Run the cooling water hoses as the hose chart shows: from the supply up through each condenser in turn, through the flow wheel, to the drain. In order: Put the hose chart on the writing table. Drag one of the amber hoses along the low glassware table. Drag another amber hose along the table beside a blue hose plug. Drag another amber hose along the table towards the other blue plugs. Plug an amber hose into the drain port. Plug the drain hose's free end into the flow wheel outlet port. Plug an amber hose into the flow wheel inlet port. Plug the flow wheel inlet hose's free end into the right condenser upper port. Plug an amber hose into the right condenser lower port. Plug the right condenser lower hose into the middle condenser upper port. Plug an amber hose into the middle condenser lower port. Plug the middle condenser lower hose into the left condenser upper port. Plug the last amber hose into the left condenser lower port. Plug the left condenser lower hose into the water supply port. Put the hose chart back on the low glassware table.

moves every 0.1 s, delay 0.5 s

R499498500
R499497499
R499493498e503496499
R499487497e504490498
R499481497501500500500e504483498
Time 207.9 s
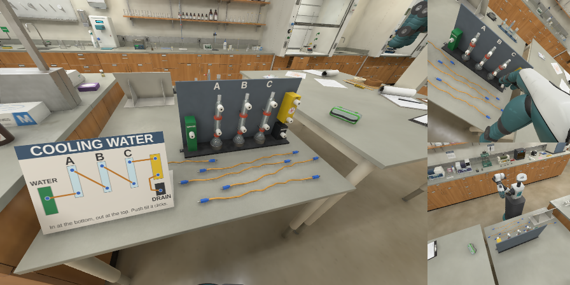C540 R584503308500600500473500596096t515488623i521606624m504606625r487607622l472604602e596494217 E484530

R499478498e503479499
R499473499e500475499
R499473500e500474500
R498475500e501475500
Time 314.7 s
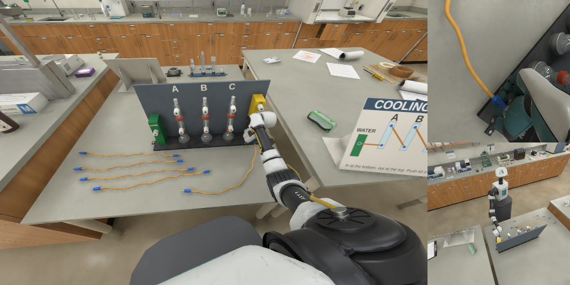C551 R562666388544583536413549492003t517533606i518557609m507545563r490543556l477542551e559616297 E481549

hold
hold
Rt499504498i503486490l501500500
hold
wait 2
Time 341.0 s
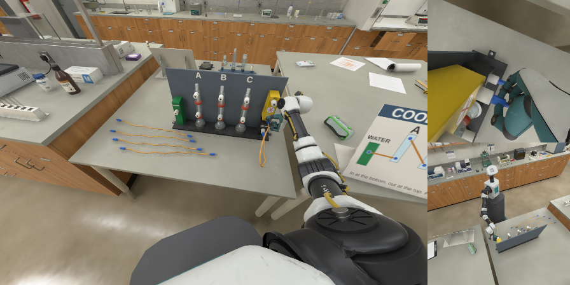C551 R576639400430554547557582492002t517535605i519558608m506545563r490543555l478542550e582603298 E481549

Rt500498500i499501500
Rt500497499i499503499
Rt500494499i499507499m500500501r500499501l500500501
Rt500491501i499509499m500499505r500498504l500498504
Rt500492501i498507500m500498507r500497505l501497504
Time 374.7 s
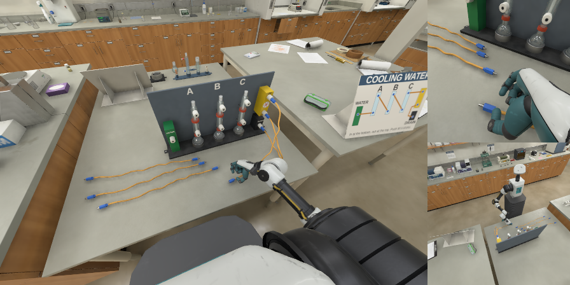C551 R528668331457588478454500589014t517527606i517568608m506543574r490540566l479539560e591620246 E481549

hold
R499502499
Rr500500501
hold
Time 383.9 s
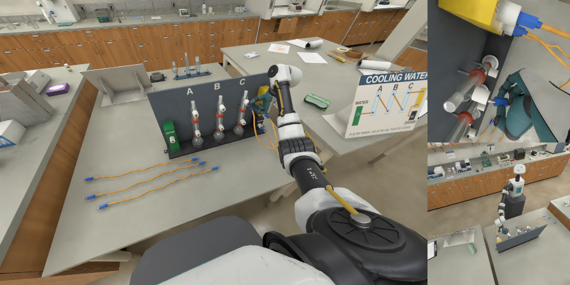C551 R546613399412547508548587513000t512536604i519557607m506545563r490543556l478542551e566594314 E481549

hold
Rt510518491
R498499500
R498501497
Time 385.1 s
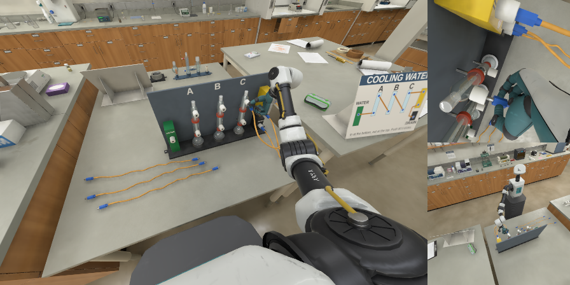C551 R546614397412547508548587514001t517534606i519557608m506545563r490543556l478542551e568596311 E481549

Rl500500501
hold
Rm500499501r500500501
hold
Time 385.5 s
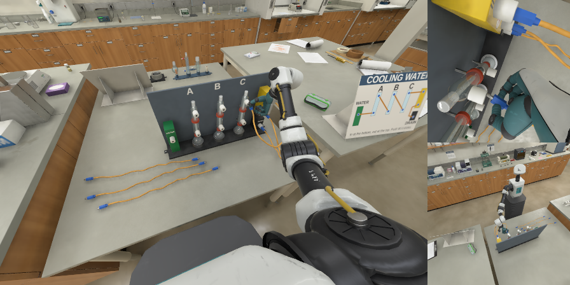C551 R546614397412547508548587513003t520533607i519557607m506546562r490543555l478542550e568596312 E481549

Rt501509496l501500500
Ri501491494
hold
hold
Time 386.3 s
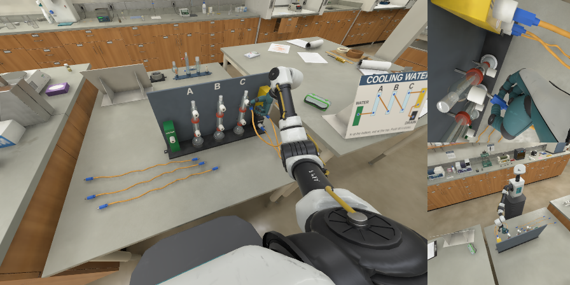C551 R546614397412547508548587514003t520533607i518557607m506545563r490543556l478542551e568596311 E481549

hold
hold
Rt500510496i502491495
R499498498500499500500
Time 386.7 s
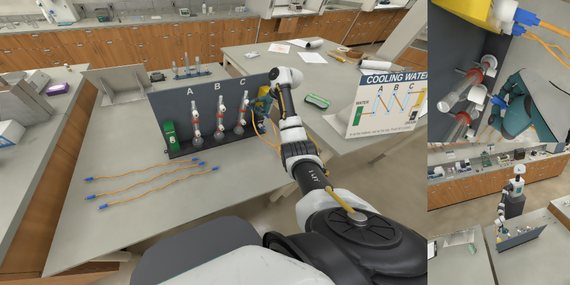C551 R546614397412547508548587513003t520533607i519557607m506545563r490543556l478542551e568596311 E481549

R499498498501496500500
R500498498501493500500
R500497498502490500500
R500497497502488500500
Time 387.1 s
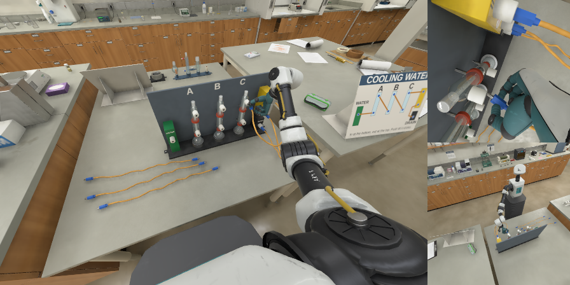C551 R546614397412547508548587513003t520533607i519557607m506545563r490543556l478542551e568596311 E481549

R500497497503487500500
R500497497503488500500
R500497498502491500500
R500498498501494500500
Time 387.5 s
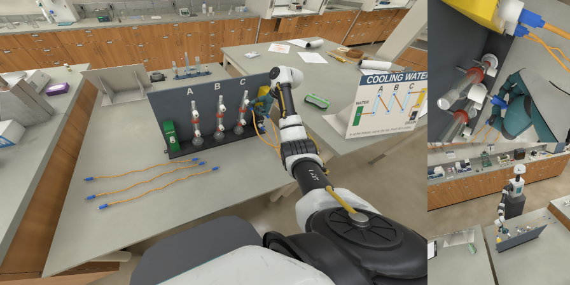C551 R546614396412547501546586519003t519533607i519557607m506545563r490543556l478542551e568594313 E481549

R499497498
hold
R499498498
hold
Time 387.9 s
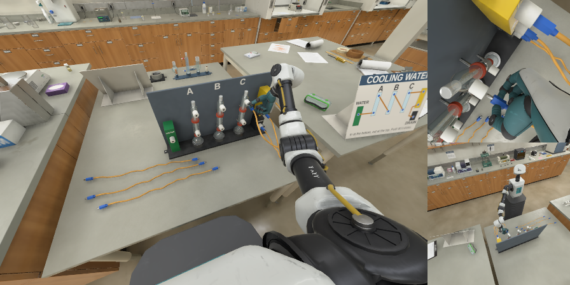C551 R547613395413547488542586529003t519533607i519557607m506545563r490543556l478542551e566591315 E481549

R499498498500499500500
R499498498
hold
hold
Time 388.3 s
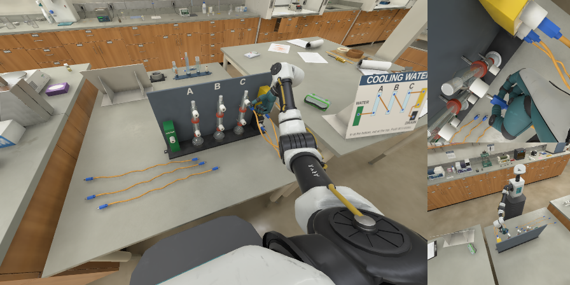C551 R547613395413547486541586531003t519533607i519557607m506545563r490543556l478542551e566591315 E481549

hold
hold
hold
hold
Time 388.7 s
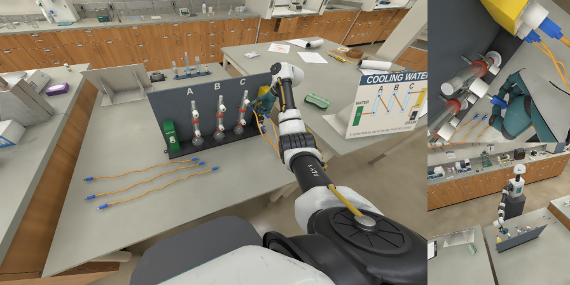C551 R547613395413547485541586531003t519533607i519557607m506545563r490543556l478542551e566590315 E481549

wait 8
Rt501510495
hold
hold
R500498498498502499500
R500497498496504498500
R499497499495505498500
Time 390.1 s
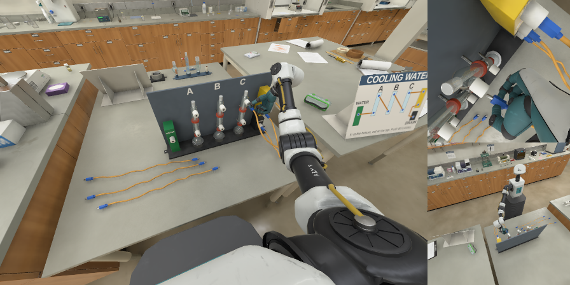C551 R547613395413547485541586531003t519533607i519557607m506545563r490543556l478542551e566590315 E481549

R499497499495504498500
hold
hold
hold
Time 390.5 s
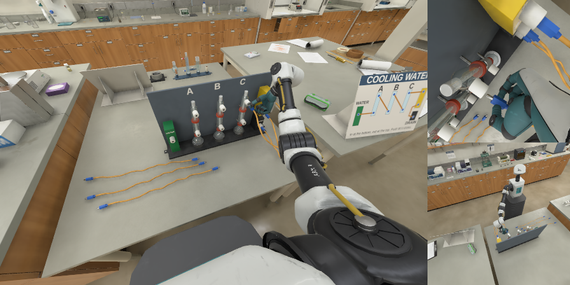C551 R547613395413548486543586528003t518533607i519557607m506545563r490543556l478542551e565590316 E481549

hold
hold
hold
hold
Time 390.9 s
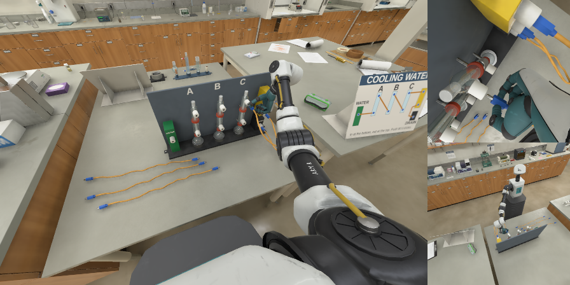C551 R547613395413548487545586522003t518533607i519557607m506545563r490543556l478542551e563589317 E481549

hold
hold
hold
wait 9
R499498499499501500500
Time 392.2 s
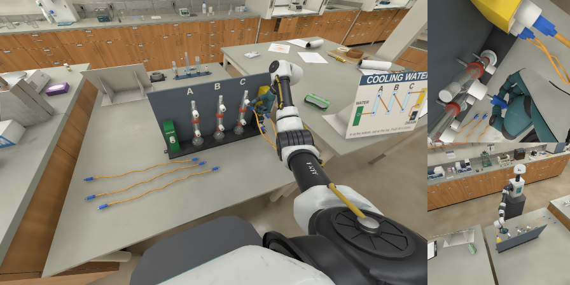C551 R547613395413549487545586522003t518533607i519557607m506545563r490543556l478542551e563589317 E481549

R498498501497502499500
hold
R497498500
R498498501
R498497503
R498497503
R497497504t501511494
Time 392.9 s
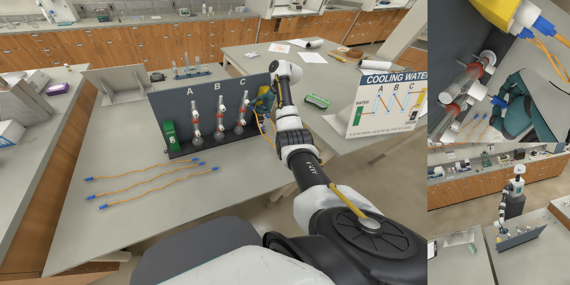C551 R547613396414549487546587519003t518533607i519557607m506545563r490543556l478542551e562587318 E481549

R495496505t502514492i502489494
R494496505t503516491i502487493
R495496504t504517491i502484491
Rt505518490i500482489
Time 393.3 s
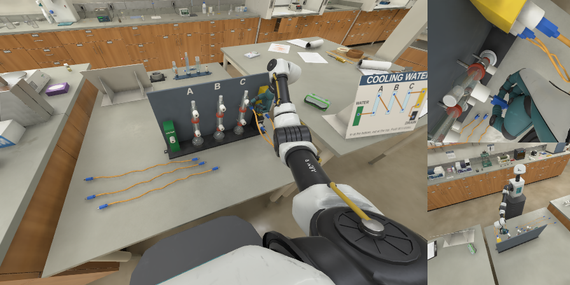C551 R546613397414549487546587519003t518533607i519557607m506545563r490543556l478542551e560585320 E481549

Rt506520488i503480487
hold
Ri504481487
hold
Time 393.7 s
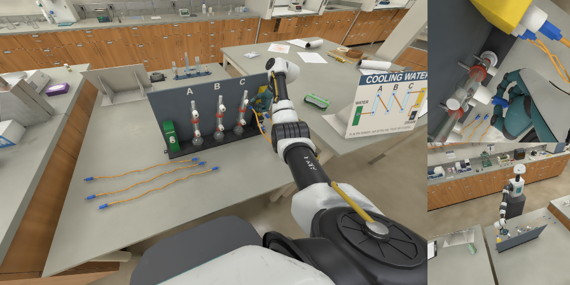C551 R546613399414549487546587518002t516534606i521557607m506545563r490543556l478542551e558583322 E481549

hold
hold
R495496503
R493496504
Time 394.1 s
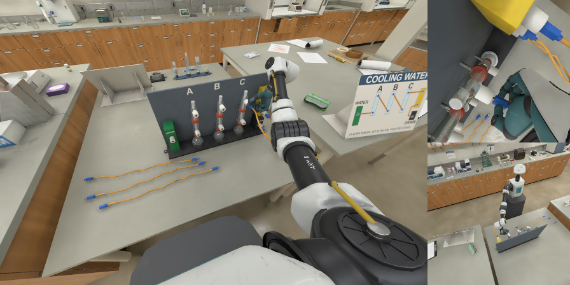C551 R545613399414549487546587518001t516535606i518557607m506545563r490543556l478542551e558582322 E481549

R492496506
R492496507
R492495507t505519489
R492495507
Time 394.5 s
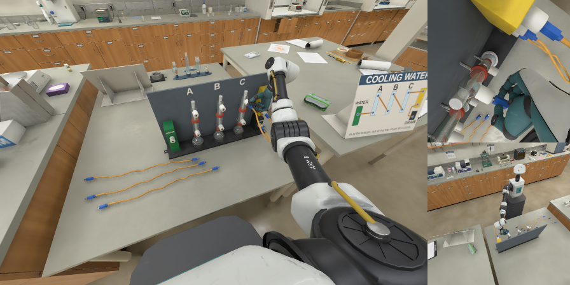C551 R545613399414549487546587518001t516535606i519558607m506545563r490543556l478542551e558582322 E481549

hold
R494496503
R497497501
R499498499
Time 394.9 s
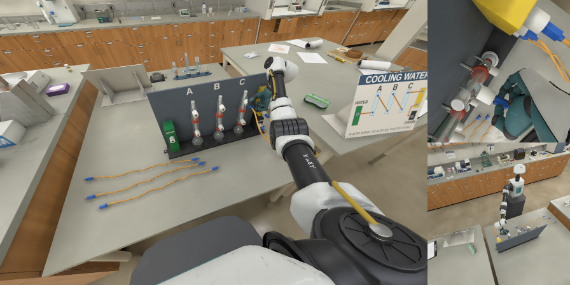C551 R545613401414549488547587518001t515535605i519558607m506545563r490543556l478542551e556580323 E481549

R500498497
R501498497
R501498497
hold
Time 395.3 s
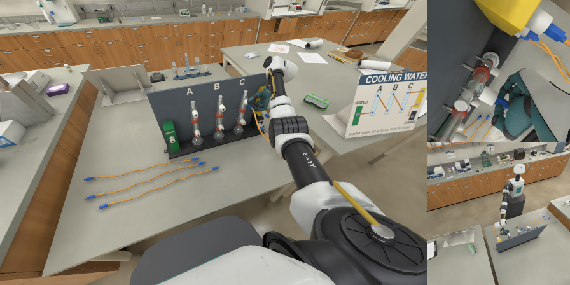C551 R544613401414549488547587518001t515535605i519558607m506545563r490543556l478542551e556580323 E481549

hold
Rt502516491i503484491r499500499
Rt501512494i502488494m500501499l500500499
Rt501506497i501494497m500500499r500500499
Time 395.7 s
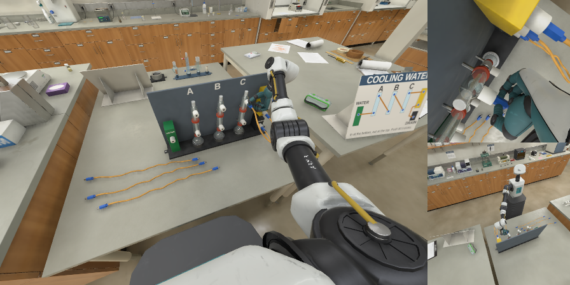C551 R546613400414549488546587519001t517535606i519557607m506545563r490543556l478542551e558582321 E481549

Rt500501500i500499500m500499500r501500500l500500501
Rt500498500i499501500m500499501l500500501
Rt500496500i500503499r500500501
Rt499492499i499509499m500500503r500499502l500500501
Rt500491500i499510499m500499506r500498506l501497503
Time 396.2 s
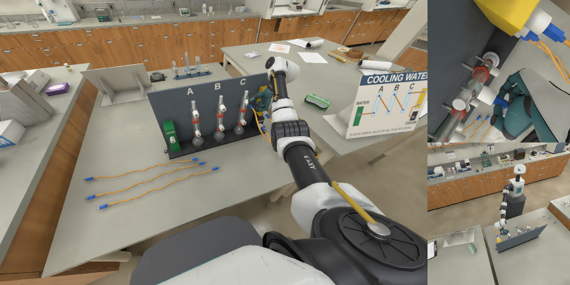C551 R546613399414549487546587519003t517534606i519558608m506545562r490543555l478542550e558582321 E481549

Rt500496500i499506500m500500507r500499504l501499503
R498498498m500500506r500497504l501498505
R501494498t500502500m500500506r500498504
R506487497l500500503
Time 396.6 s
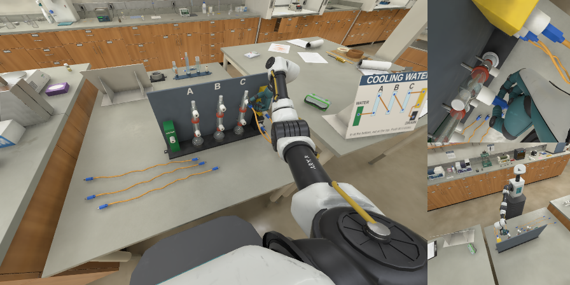C551 R546613399414549487546587519008t517530606i519562607m506544563r490543556l478542551e558582321 E481549

R511480498503501501500l500500502
R512477502507503501500r500500502l500500502
R511480505511504502500i499500500l501499502
R509487506515505503500l500500501
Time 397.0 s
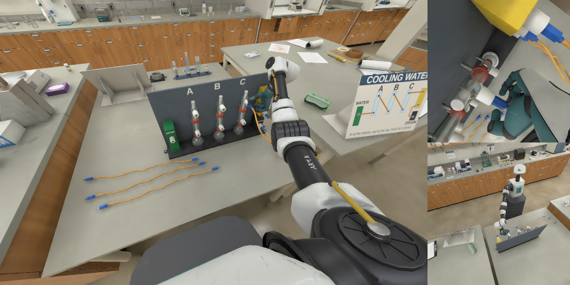C551 R546612399414549487546587519015t517526606i518568607m506544572r491540563l479540557e559582321 E481549

R506493503518505504500r499501501l500500501
R502493497519504505500
R499488484515501506500
R498480468509499505500
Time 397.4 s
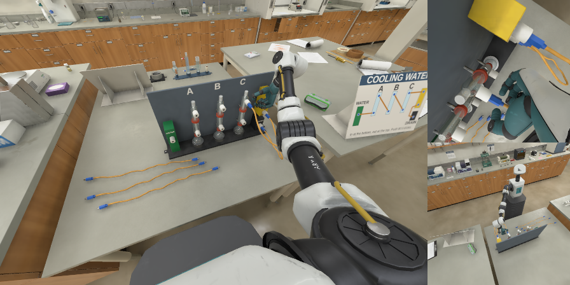C551 R551605401413548495546585525014t517526606i518568607m506543574r491539565l479539559e564582320 E481549

R495481458499497502500
R491489456489496499500
R489498458483496497500
R488503459482496495500
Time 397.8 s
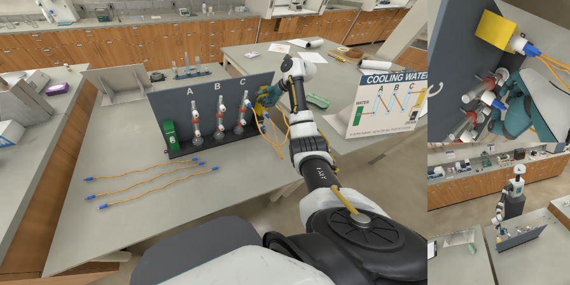C551 R552601399409541511541580544014t517526606i517568607m506543574r490540566l478540560e578593308 E481549

R489504458483496495500
R492504458486496495500
R493502462490497496500
R494500471494498497500
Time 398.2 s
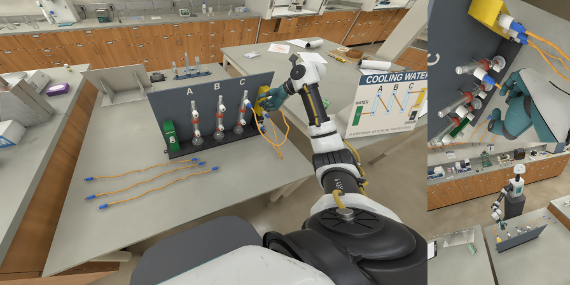C551 R549597384410543502541584536014t517526606i517568607m506543574r490540566l478540560e590592300 E481549

R496499481496499499500
R498499491
hold
hold
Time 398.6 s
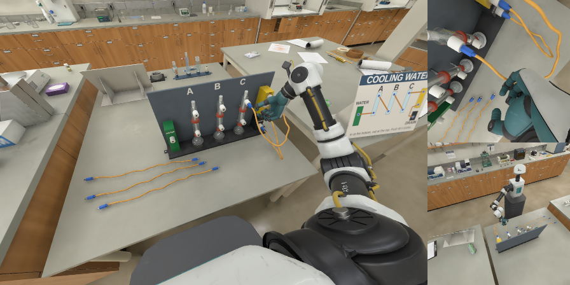C551 R545600365413549489546586521014t517526606i517568607m506543574r490540566l478540560e596591295 E481549

hold
hold
B500500501
B498500508
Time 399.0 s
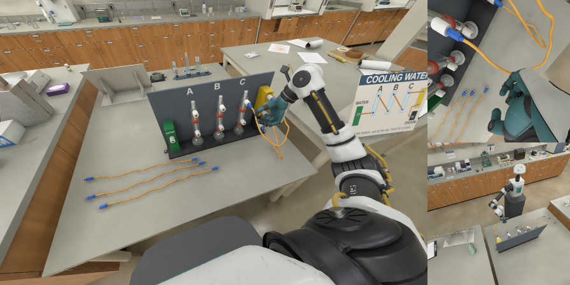C551 R544600362414549487546587519014t517526606i517568607m506543574r490540566l478540560e599589293 E481549

B494501521
B489502536
B485503549
B482503559
R499498498 B481503567
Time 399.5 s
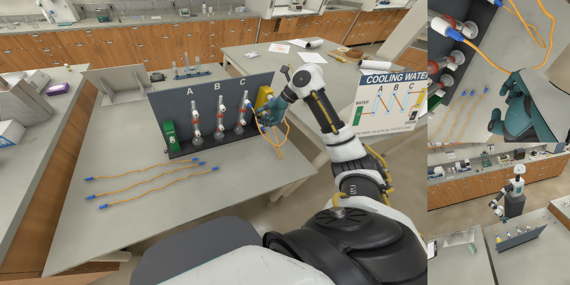C551 R545600362414549487546587519014t517526606i517568607m506543574r490540566l478540560e599589293 E481549

B479502572
B479502573
B480503570
B481503565
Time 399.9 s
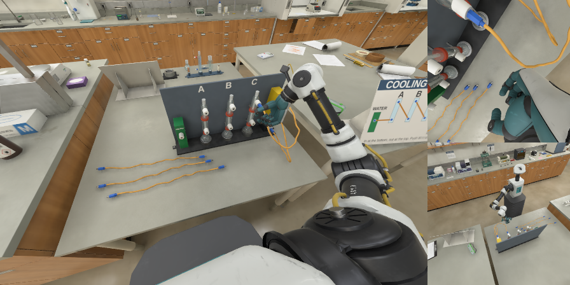C551 R544600362414548487546587519014t517526606i517568607m506543574r490540566l478540560e598589294 E481549

B484502555
B488502543
B491501530
B495501515
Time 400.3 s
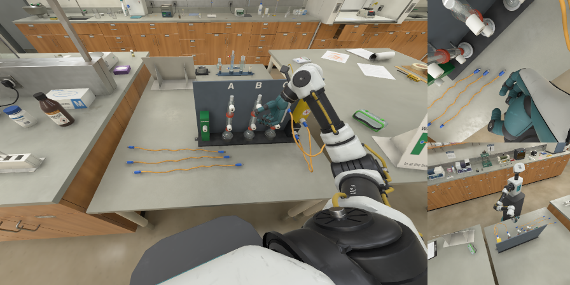C551 R545600362413548487546587519014t517526606i517568607m506543574r490540566l478540560e599589293 E481549

hold
hold
R499499501502499499500 B500500500
R500502502504497497500
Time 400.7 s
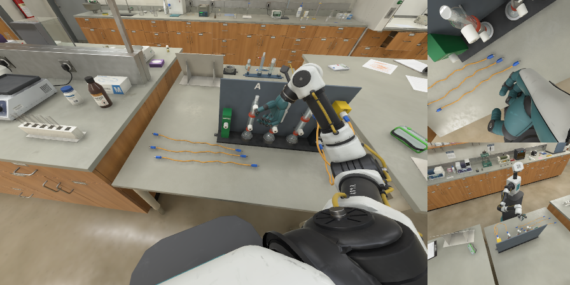C551 R545600362414549487546587519014t517526606i517568607m506543574r490540566l478540560e599589294 E481549

R501515502506494495500
R501530502508492493500
R503542500509491491500
R504548498510489490500
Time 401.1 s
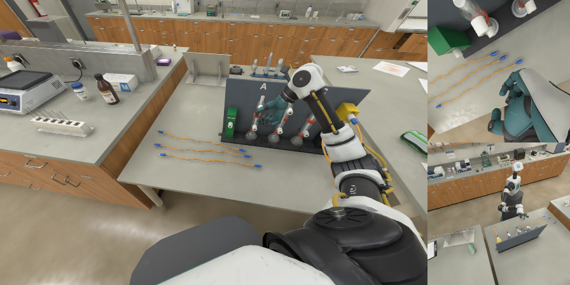C551 R545600362414549487546587519014t517526606i517568607m506543574r490540566l478540560e599589293 E481549

R506549496510488489500
R507547493509488488500
R507543491509489488500
R507541490508488488500
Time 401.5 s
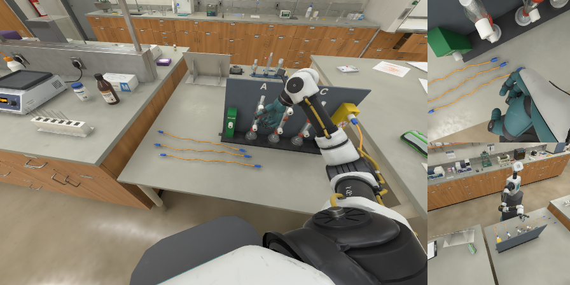C551 R546612363420558484551579533014t517526606i517568607m506543574r490540566l478540560e596596291 E481549

R507538489508488487500
R507535488507488487500
R506531488506488487500
R506529489506488487500
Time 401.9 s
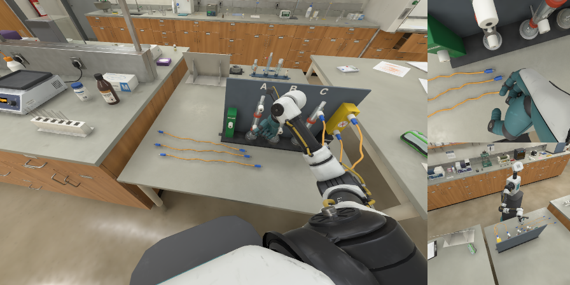C551 R550633361434572480555565552014t517526606i517568607m506543574r490540566l478540560e592607283 E481549

R505525490506488486500
R504522490506488486500
R502518492505488486500
R502515493504489485500
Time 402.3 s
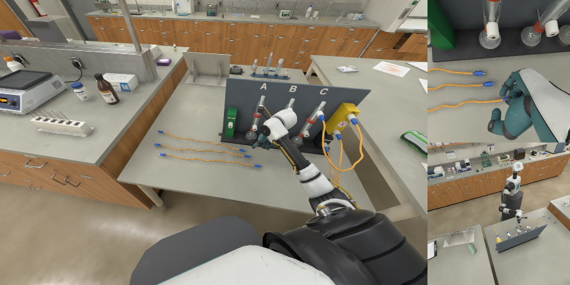C551 R554649356452585477554549568014t517526606i517568607m506543574r490540566l478540560e587616274 E481549

R502512495504489485500
R501509497504489485500
R500506498504490485500
R500504498503490484500
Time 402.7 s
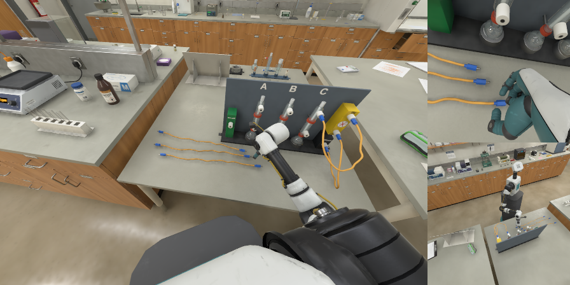C551 R557658353471593478550534579014t517526606i517568607m506543574r490540566l478540560e579624267 E481549

R500503499503490484500
R499501500502490484500
R499500499501490484500
R498498500501490484500
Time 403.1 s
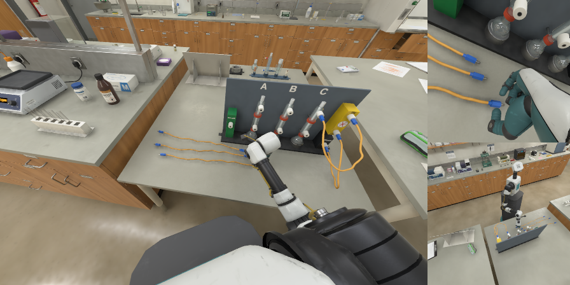C551 R559664352495598481542519589014t517526606i517568607m506543574r490540566l478540560e568630262 E481549

R498498500501490484500
R497498500500491484500
R497500499500492485500
R498501499500492487500
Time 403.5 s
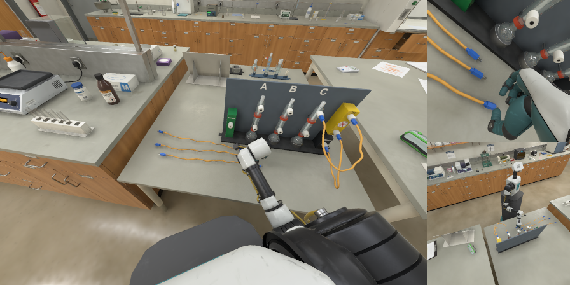C551 R560665352523596486530507595014t517526606i517568607m506543574r490540566l478540560e558633259 E481549

R500505499499494490500
R501508499499496494500
hold
R500501499
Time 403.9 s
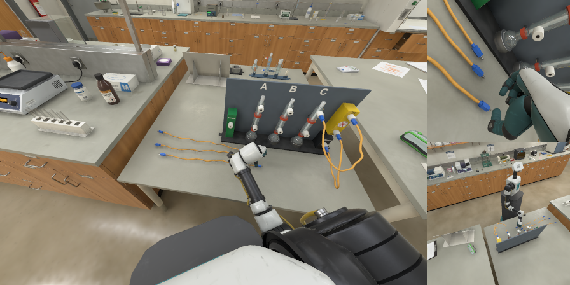C551 R560665352546588490518501598014t517526606i517568607m506543574r490540566l478540560e550635256 E481549

hold
hold
hold
hold
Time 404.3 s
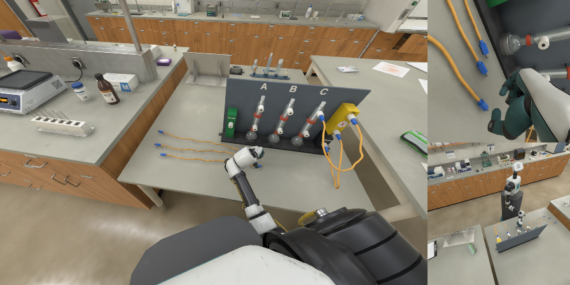C551 R561667352555583493512501599014t517526606i517568607m506543574r490540566l478540560e548635254 E481549

R499499500
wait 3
R502507500
R504515500
R507521500
R507522499
R505518499
R503511499
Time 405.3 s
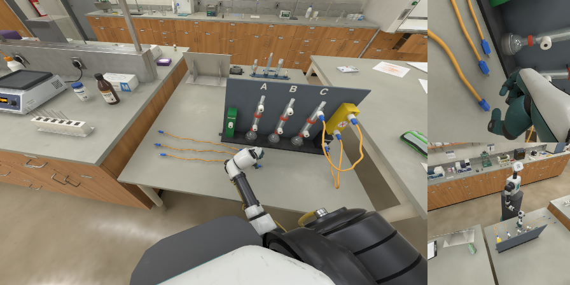C551 R561668352555583493512500599014t517526606i517568607m506543574r490540566l478540560e549635254 E481549

R501505500
hold
Ri500500501
hold
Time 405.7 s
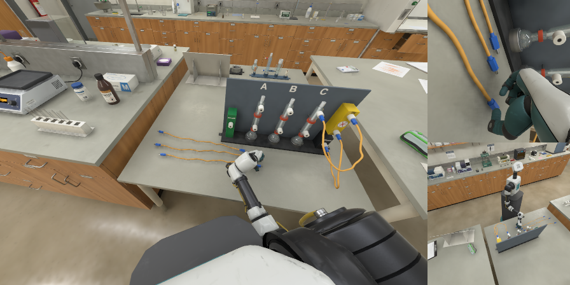C551 R564677352555583493512501599014t517526606i517568607m506543574r490540566l478540560e551635254 E481549

R500501499500500499500
Rt501500500
hold
hold
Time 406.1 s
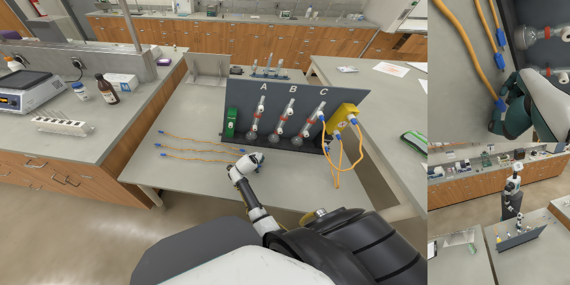C551 R565679352555583493512500599014t517526606i517567607m506543574r490540566l478540560e551635254 E481549

Rt501505500i500496501
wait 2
R499501498i500495500
Ri501495500
Rt500497500i501495500
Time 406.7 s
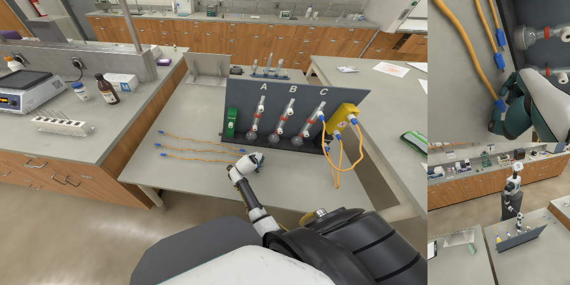C551 R565679352556583494512499599013t517527606i517567607m506543574r490540566l478540560e551635254 E481549

Ri501495500
Ri501495500
Ri501495500
Ri500495500
